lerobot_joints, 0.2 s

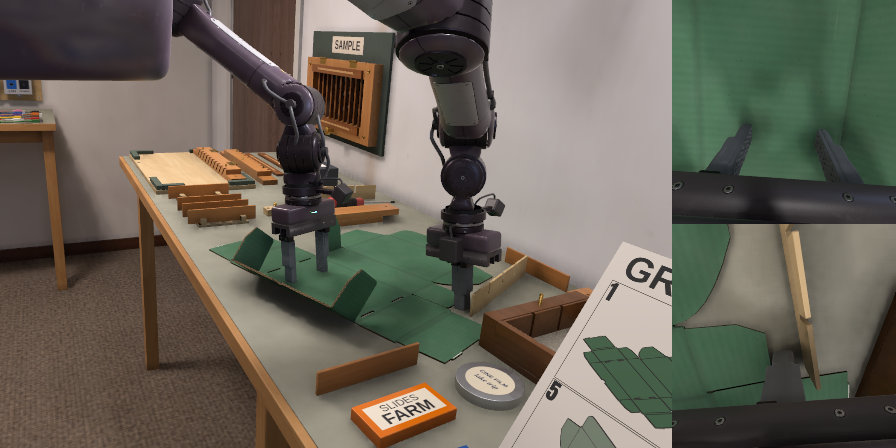R joints 70 10 -107 35 -66 -2 119, 586 -198 13, 0 -14 -99, 1 -99 14, 0. L joints 75 18 -115 78 -51 -5 61, 465 46 16, 0 -14 -99, -100 -2 0, 65. Torso joints 831. Base. Camera -148 -599 394, 69 65 -31, 70 -71 7
{"right_j1.pos": 70.4, "right_j2.pos": 9.7, "right_j3.pos": -107.4, "right_j4.pos": 35.0, "right_j5.pos": -66.1, "right_j6.pos": -2.2, "right_j7.pos": 119.1, "right_grip.pos": 0, "left_j1.pos": 74.9, "left_j2.pos": 17.9, "left_j3.pos": -114.7, "left_j4.pos": 77.7, "left_j5.pos": -51.4, "left_j6.pos": -4.5, "left_j7.pos": 61.1, "left_grip.pos": 59, "t1.pos": 831.2, "forward.pos": 0.0, "left.pos": 0.0, "turn_left.pos": 0.0}

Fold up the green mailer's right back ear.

{"right_j1.pos": 70.2, "right_j2.pos": 8.9, "right_j3.pos": -107.5, "right_j4.pos": 33.9, "right_j5.pos": -65.9, "right_j6.pos": -2.0, "right_j7.pos": 118.9, "right_grip.pos": 0, "left_j1.pos": 73.7, "left_j2.pos": 17.1, "left_j3.pos": -115.2, "left_j4.pos": 76.0, "left_j5.pos": -50.4, "left_j6.pos": -4.4, "left_j7.pos": 60.1, "left_grip.pos": 60, "t1.pos": 830.1, "forward.pos": -0.1, "left.pos": 0.1, "turn_left.pos": 0.0}
